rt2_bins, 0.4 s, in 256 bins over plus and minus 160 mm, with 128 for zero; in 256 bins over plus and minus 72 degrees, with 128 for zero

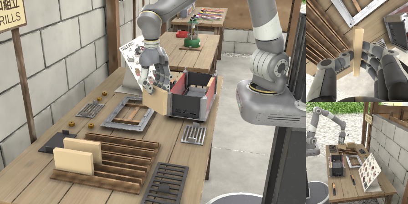R 507 68 235, -5 -5 -100, -71 -70 7, 13, tips 0 -18 175, 30 18 177, 0 18 178, -30 18 177. Base. Camera 367 1271 724, 11 -90 -41, -99 -12 1

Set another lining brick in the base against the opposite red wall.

0 106 41 149 128 129 101 255 128 128 128 128 128 128 128 128 128 128 128 128 128 128 128
